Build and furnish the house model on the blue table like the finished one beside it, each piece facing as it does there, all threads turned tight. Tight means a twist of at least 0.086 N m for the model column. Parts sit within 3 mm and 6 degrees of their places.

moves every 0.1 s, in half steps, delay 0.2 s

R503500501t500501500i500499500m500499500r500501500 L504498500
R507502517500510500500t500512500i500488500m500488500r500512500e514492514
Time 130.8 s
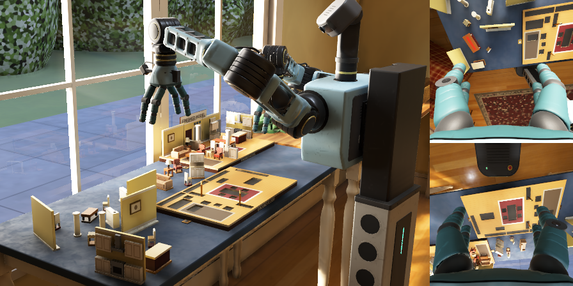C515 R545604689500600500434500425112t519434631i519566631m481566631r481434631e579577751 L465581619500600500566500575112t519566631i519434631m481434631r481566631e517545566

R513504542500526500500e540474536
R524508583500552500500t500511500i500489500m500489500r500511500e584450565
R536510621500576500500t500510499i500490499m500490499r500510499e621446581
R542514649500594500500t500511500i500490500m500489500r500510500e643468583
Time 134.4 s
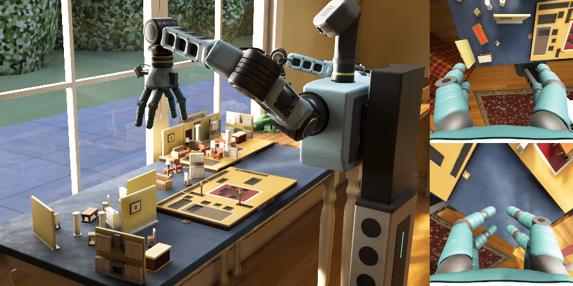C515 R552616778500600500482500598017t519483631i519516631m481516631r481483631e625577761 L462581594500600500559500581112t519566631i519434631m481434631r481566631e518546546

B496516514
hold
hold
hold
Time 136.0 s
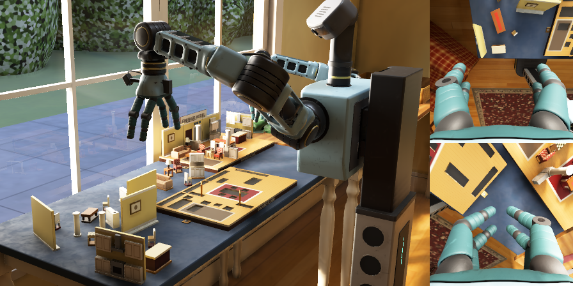C515 R542616767500600500477500597017t519483631i519516631m481516631r481483631e616577754 L461581579500600500554500584112t519566631i519434631m481434631r481566631e520545534

L481534454514478499500e498550473
L477548449517472495500e492570469
L471566454519468493500e486584471
L467580466520470490500e474594478
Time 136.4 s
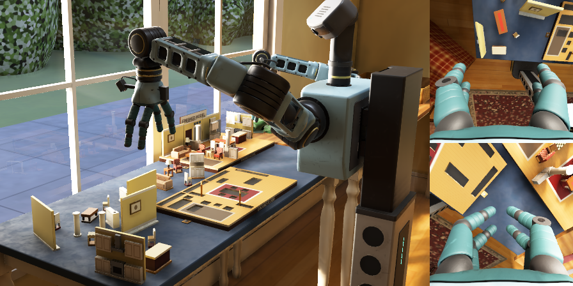C515 R542616767500600500477500597017t519483631i519516631m481516631r481483631e616577754 L458586572501600508544492589112t519566631i519434631m481434631r481566631e520553529

L462590487516474487500e463600489
L460594512512478487500e448598504
L455590539506484487500e435586522
L454578562499490492500e426568536
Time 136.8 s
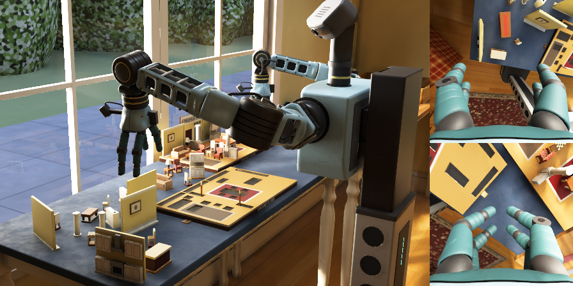C515 R542616767500600500477500597017t519483631i519516631m481516631r481483631e616577754 L452600569506598520528479594112t519566631i519434631m481434631r481566631e515568527

L452562575491494495500e423552550
L453542581487498501500
L456522578483500505500
L459504570478500509500
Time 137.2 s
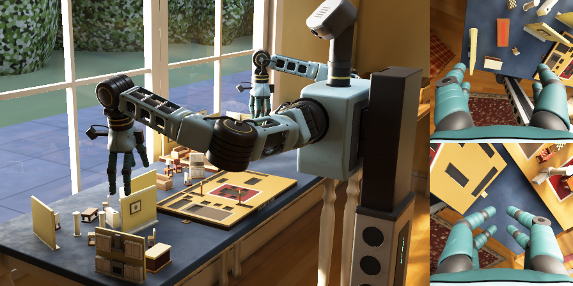C515 R542616767500600500477500597017t519483631i519516631m481516631r481483631e616577754 L444611580510598518523481595112t519566631i519434631m481434631r481566631e503579534

L465490557477500513500
L470484544477498513500
L478482530484498513500
L486484519488498509500
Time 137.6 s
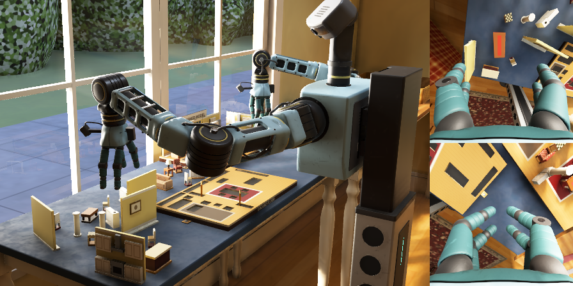C515 R542616767500600500477500597017t519483631i519516631m481516631r481483631e616577754 L437611590504600505524494597112t519566631i519434631m481434631r481566631e493584544

L493490509
L499494503497500503500
hold
hold
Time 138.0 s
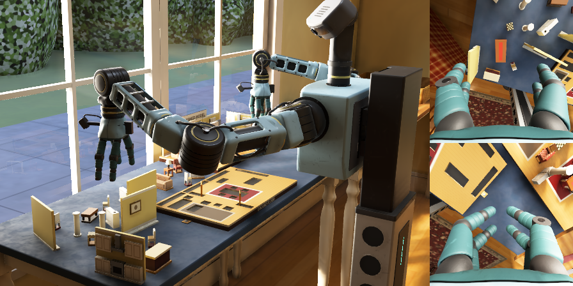C515 R542616767500600500477500597017t519483631i519516631m481516631r481483631e616577754 L434610592500600500523500597112t519566631i519434631m481434631r481566631e490584548

hold
hold
hold
L504498499
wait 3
L504522499t500497500i500504500m500504500r500496500
L504548499t500488500i500512500m500512500r500488500
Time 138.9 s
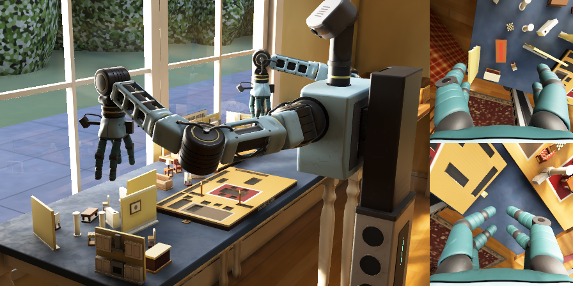C515 R542616767500600500477500597017t519483631i519516631m481516631r481483631e616577754 L435609592500600500523500597112t519566631i519434631m481434631r481566631e490584548

L504586499t500488500i500512500m500512500r500488500
L502614499t500489500i500511500m500511500r500489500
L502634499t500489500i500511500m500511500r500489500
L502638499t500489500i500511500m500511500r500489500
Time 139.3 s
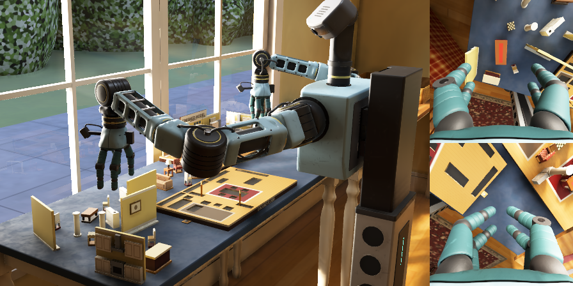C515 R542616767500600500477500597017t519483631i519516631m481516631r481483631e616577754 L435621592500600500523500597093t519554631i519445631m481445631r481555631e492586545

L504626499t500489500i500511500m500511500r500489500
L504608499t500489500i500511500m500511500r500489500
L504580499t500500499i500500499m500500499r500500499
L502556499t500492499i500513499m500513499r500487499
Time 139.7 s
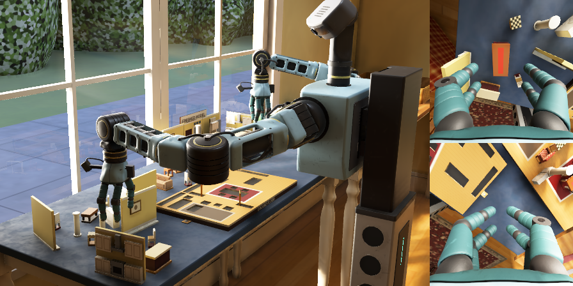C515 R542616767500600500477500597017t519483631i519516631m481516631r481483631e616577754 L435643592500600500523500597068t519541631i519457631m481457631r481543631e494589544

L502532499t500496500i500504500m500504500r500496500
Li500505500m500505500r500495500
Lt500491500i500512499m500512499r500488499
Lt500501500i500501500m500501500r500499500
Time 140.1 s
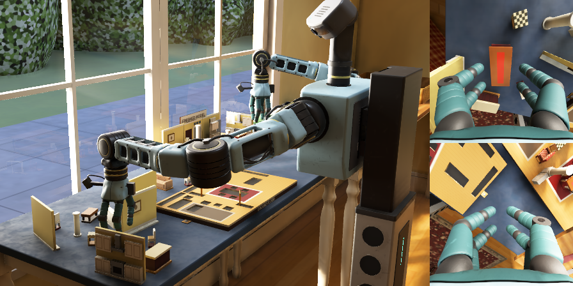C515 R542616767500600500477500597017t519483631i519516631m481516631r481483631e616577754 L435650592500600500523500597056t519535631i519464631m481464631r481536631e494591544

Lt500501500
Lt500504500
Li500497500m500497500r500503500
hold
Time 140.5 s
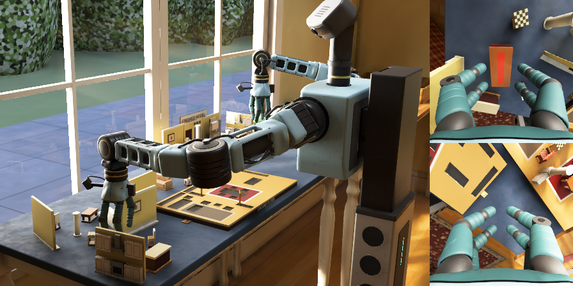C515 R542616767500600500477500597017t519483631i519516631m481516631r481483631e616577754 L435650592500600500523500597053t519535631i519466631m481466631r481534631e494591543

L502508499
L501526497
L501540497
L501544497
L502534499
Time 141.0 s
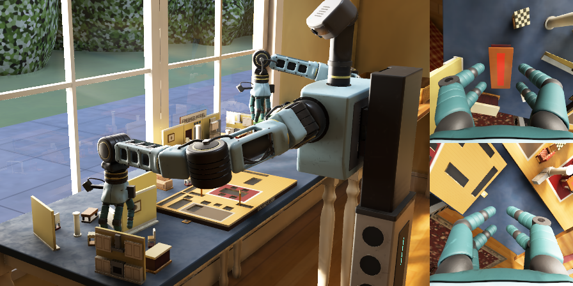C515 R542616767500600500477500597017t519483631i519516631m481516631r481483631e616577754 L435654592500600500523500597055t519535631i519465631m481465631r481535631e494592544

hold
hold
hold
Lt500495500i500505500m500505500r500495500
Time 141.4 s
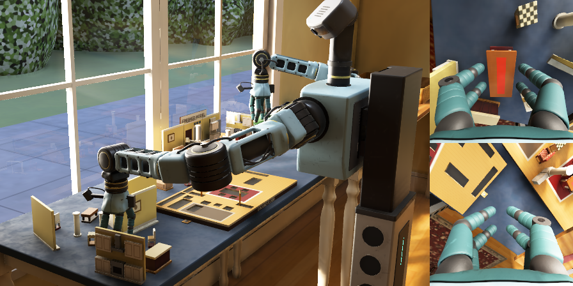C515 R542616767500600500477500597017t519483631i519516631m481516631r481483631e616577754 L435658592500600500523500597055t519535631i519465631m481465631r481535631e494593544

hold
Lt500495500i500505500m500505500r500495500
Lt500495500i500505500m500505500r500495500
Lt500495500i500505500m500505500r500495500
Lt500498500i500502500m500502500r500498500
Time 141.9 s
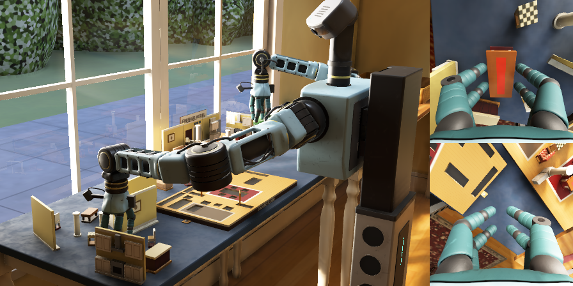C515 R542616767500600500477500597017t519483631i519516631m481516631r481483631e616577754 L435658592500600500523500597045t519530631i519470631m481470631r481530631e494593544

Lt500494499i500510498m500510498r500490498
Lt500488496i500520494m500520494r500481494
Lt500482495i500527491m500527491r500474491
hold
Lt500484496
Lt500485495r500476492
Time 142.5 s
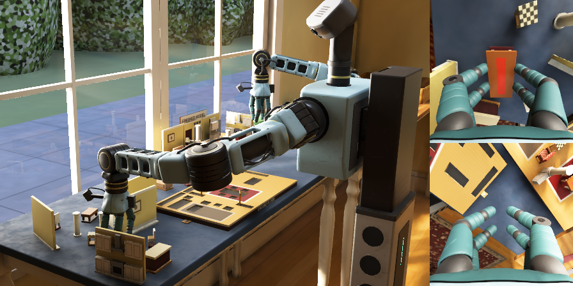C515 R542616767500600500477500597017t519483631i519516631m481516631r481483631e616577754 L435658592500600500523500597038t519527630i519472631m481473631r481527630e494593544

Lt500485496i500525492m500524492
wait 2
L502480499
L502456499
L505414502500502500500
L513382510
L528370532500504500500t500486496i500524492r500477493
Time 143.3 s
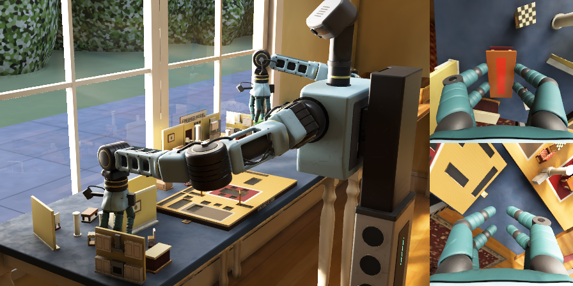C515 R542616767500600500477500597017t519483631i519516631m481516631r481483631e616577754 L435654592500600500523500597038t519527630i519472631m481473631r481527630e494591543

L546378555500506500500
L569406587499508498500
L588436611499510498500
L601468630499512498500
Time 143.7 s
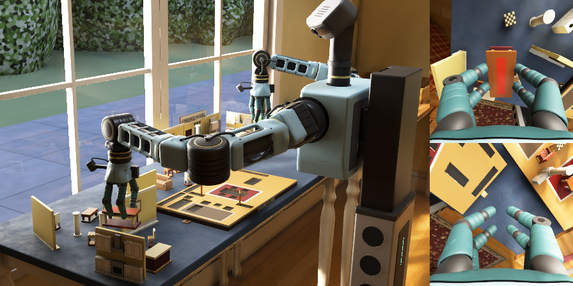C515 R542616767500600500477500597017t519483631i519516631m481516631r481483631e616577754 L439634598499600500525500597038t519527630i519472631m481473631r481527631e493588544

L609490637500514500500
L611502639500514500500e461528576
L614506640502514499500e461530591
L614508640501514497500e460516600
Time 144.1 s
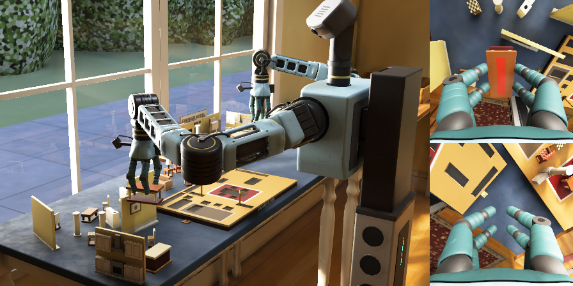C515 R542616767500600500477500597017t519483631i519516631m481516631r481483631e616577754 L455629618499600500532501595038t519527630i519472631m481473631r481527631e488592553

L615508642501514497500e460500611
L614508640501514497500e463480618
L614508640502514499500e471482628
L614506640502514499500e481480637
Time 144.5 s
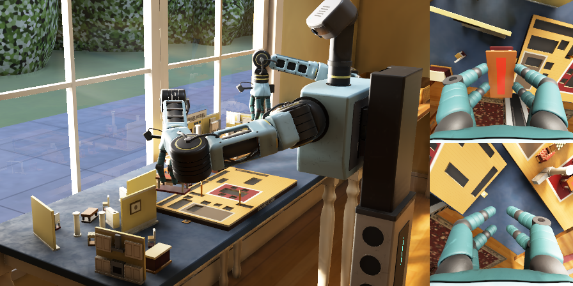C515 R542616767500600500477500597017t519483631i519516631m481516631r481483631e616577754 L473630642500600499539501592038t519527630i519472631m481473631r481527631e481593571

L614508640502514499500e494482647
L614508640502512499500
L611510639502512499500
L611518637502512499500
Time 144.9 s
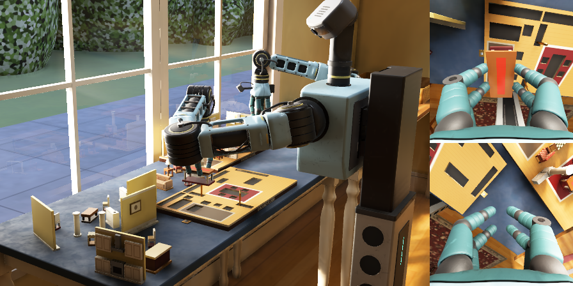C515 R542616767500600500477500597017t519483631i519516631m481516631r481483631e616577754 L491632665500600499546501589038t519527630i519472631m481473631r481527631e479590594

L608530629502514499500
L593554609503512501500
L572572583
L544580551504506500500
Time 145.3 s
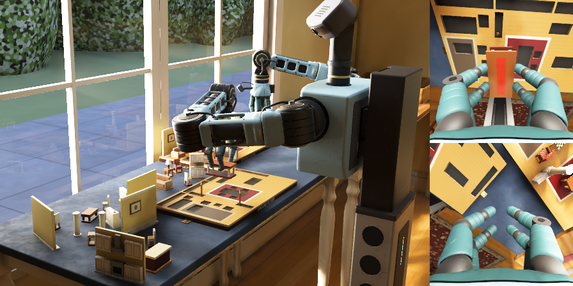C515 R542616767500600500477500597017t519483631i519516631m481516631r481483631e616577754 L508635687500600498552501585038t519527630i519472631m481473631r481527631e486591618

L523576525
L509560507
L504540500502500499500
L503522497
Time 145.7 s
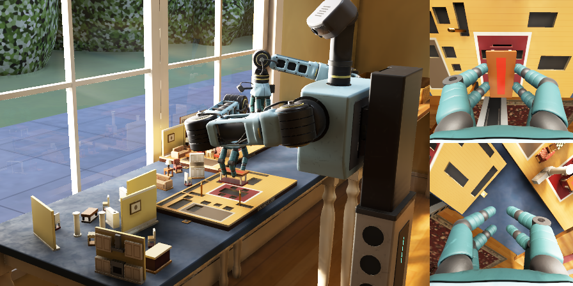C515 R542616767500600500477500597017t519483631i519516631m481516631r481483631e616577754 L515648696500600499555501583038t519527630i519472631m481473631r481527631e491596624

L502512499
hold
hold
hold
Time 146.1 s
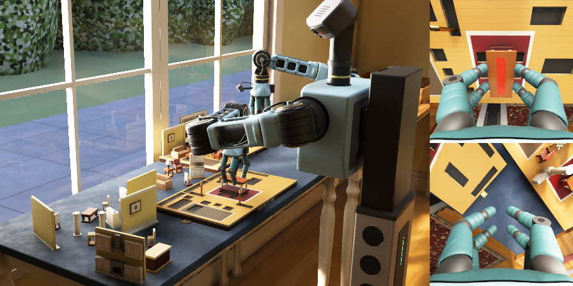C515 R542616767500600500477500597017t519483631i519516631m481516631r481483631e616577754 L516652696500600500555500583038t519527630i519472631m481473631r481527631e492597624

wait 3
L500498496
hold
L498498494
hold
hold
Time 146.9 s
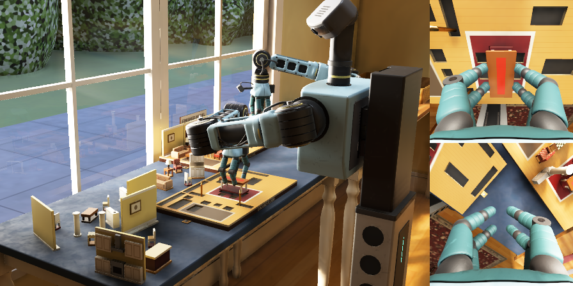C515 R542616767500600500477500597017t519483631i519516631m481516631r481483631e616577754 L516652696500600500555500583038t519527630i519472631m481473631r481527631e491597623

L501498497
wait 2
L500500496
L500504496
L500506494
L500508496
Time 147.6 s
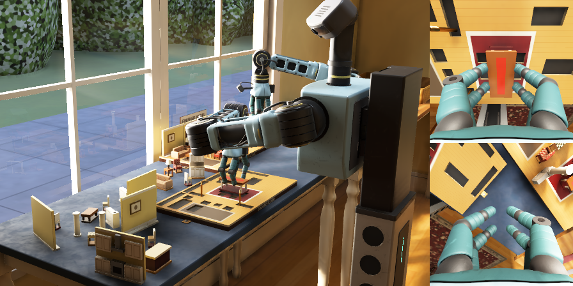C515 R542616767500600500477500597017t519483631i519516631m481516631r481483631e616577754 L515652696500600500555500583038t519527630i519472631m481473631r481527631e491597623

L500508496
L501506497
L501504497
hold
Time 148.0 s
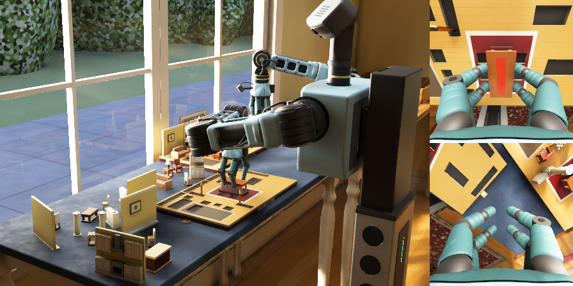C515 R542616767500600500477500597017t519483631i519516631m481516631r481483631e616577754 L515654696500600500555500583038t519527630i519472631m481473631r481527631e491598623

hold
hold
L501502497
L501506497t500489497i500519494m500519494r500482495
Lt500496500i500507499m500506499r500494499
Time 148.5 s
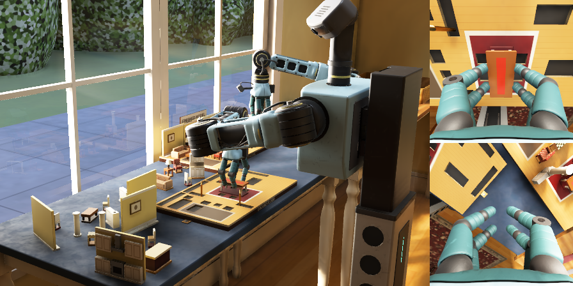C515 R542616767500600500477500597017t519483631i519516631m481516631r481483631e616577754 L515654696500600500555500583038t519527630i519472631m481473631r481527631e491598623

Lt500501500i500499500m500499500r500501500
Lt500503500i500497500m500497500r500503500
Lt500504500i500496500m500496500r500504500
hold
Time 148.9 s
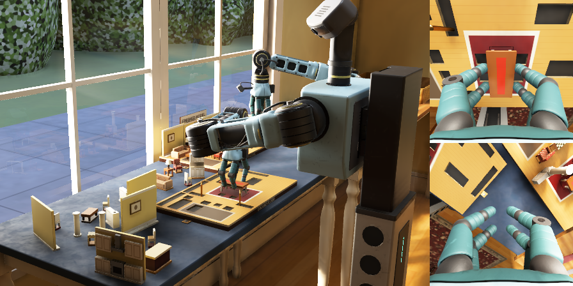C515 R542616767500600500477500597017t519483631i519516631m481516631r481483631e616577754 L516655696500600500555500583042t519529631i519470631m481471631r481529631e491598623

hold
Lt500502500r500502500
L501496497i500499500m500499500
L501484497
L498470494500498500500
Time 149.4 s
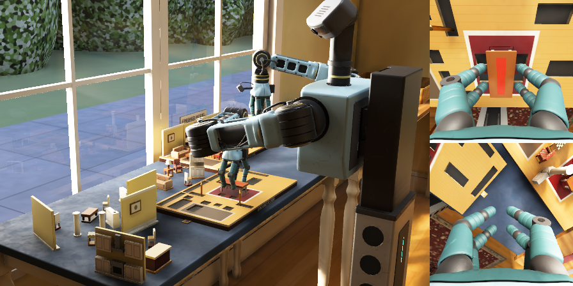C515 R542616767500600500477500597017t519483631i519516631m481516631r481483631e616577754 L516655696500600500555500583049t519532631i519468631m481468631r481532631e491599623

L487456477500484500500
L471450454500466500500
L445456416500440500500
L424470384500416500500t500494500i500506500m500506500r500494500
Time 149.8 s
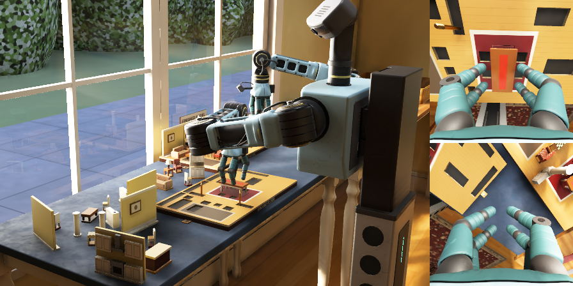C515 R542616767500600500477500597017t519483631i519516631m481516631r481483631e616577754 L514649693500600500549500587049t519533631i519467631m481468631r481532631e489596620

L408484360500398500500t500488500i500512500m500512500r500488500
L401492350498390501500
L400496346498386501500t500488500i500512500m500512500r500488500
L400498346497386499500t500498499i500504499m500504499r500497499
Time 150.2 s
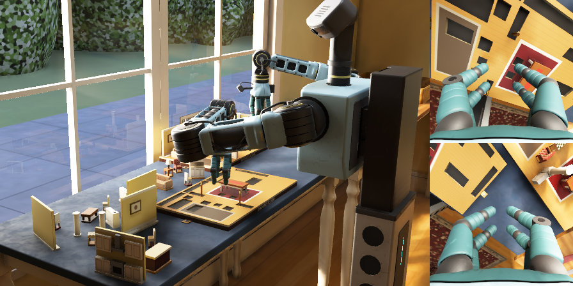C515 R542616767500600500477500597017t519483631i519516631m481516631r481483631e616577754 L500645673500600501499499600032t519523631i519476631m481476631r481524631e481596598

L400498346497384499500t500493498i500512497m500512497r500489497
L400498346497384499500t500499500i500502500m500502500r500498500
L399498344498384501500t500492498i500511497m500511497r500489497
L400498346498386501500t500500502i500499502m500499502r500501502
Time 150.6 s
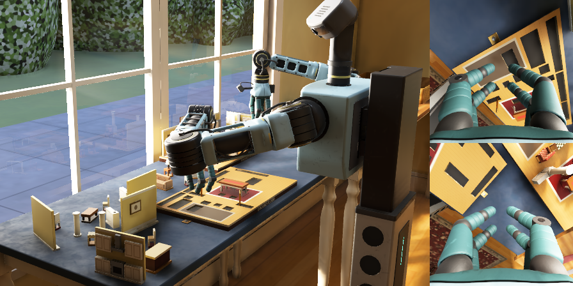C515 R542616767500600500477500597017t519483631i519516631m481516631r481483631e616577754 L484645648500600501438499579016t519517630i519485629m481485629r481515629e481595571

L402500347497388499500t500497500i500506499m500506499r500495499
L405500353497390499500t500503502i500497502m500497502r500504502
L414506366498400501500t500501500i500497501m500497501
L427512387498416501500
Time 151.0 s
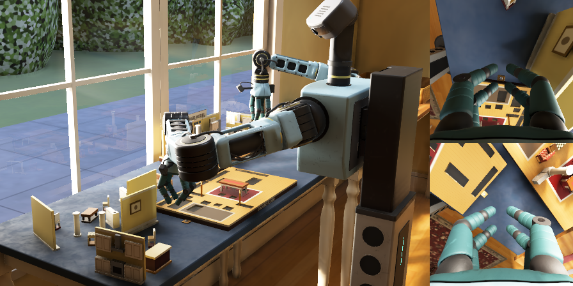C515 R542616767500600500477500597017t519483631i519516631m481516631r481483631e616577754 L467645624501600501403500526010t519515630i519488630m481488630r481513630e489590550

L449520421498442501500
L470526452498464501500
L487522477
hold
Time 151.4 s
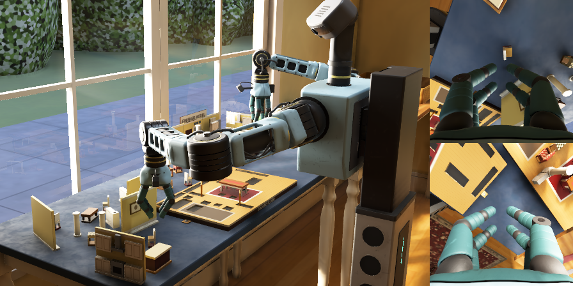C515 R542616767500600500477500597017t519483631i519516631m481516631r481483631e616577754 L457648609501600501401501487015t519516631i519485631m481485631r481516631e495587542

L501504497
hold
hold
hold
hold
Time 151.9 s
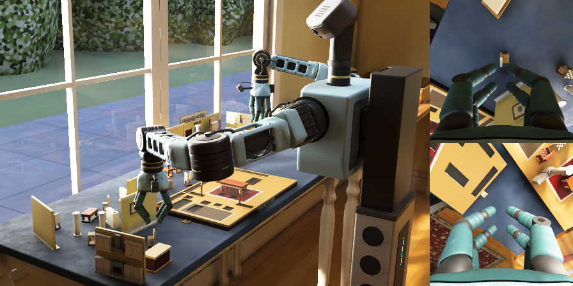C515 R542616767500600500477500597017t519483631i519516631m481516631r481483631e616577754 L456649607500600500401500484016t519516631i519484631m481485631r481516631e495587541

hold
L503500501
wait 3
L503518501
L503536501
L503544501
